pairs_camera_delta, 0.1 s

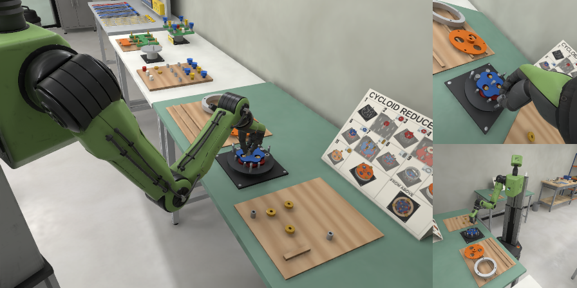R 104 15 1061, -4 84 55, 71 -36 60, 6, tips 15 36 124, 24 58 125, 6 56 125, -10 42 56. Base. Camera 1570, 2 -83 -56

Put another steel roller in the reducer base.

position x=-26 y=-8 z=+41 rotation rx=+1.0 ry=-6.5 rz=-5.0 grip=-6 thumb thumb_x=+1 thumb_y=+10 thumb_z=-3 index index_x=-2 index_y=-5 index_z=-2 middle middle_x=+0 middle_y=-4 middle_z=-2 ring ring_x=+0 ring_y=-1 ring_z=+0 | base forward=+0 left=+0 turn_left=+0.0
